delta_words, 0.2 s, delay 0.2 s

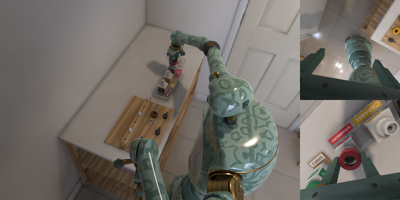R 200 1153 1294, -1 100 0, -75 -1 -67, 45. L 2 884 348, 0 100 0, 15 0 99, 110. Base. Camera 1292, 2 77 63, 100 -3 0

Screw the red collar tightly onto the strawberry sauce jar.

R right 1 down 5 away 1 close 11 L right 0 B500500500
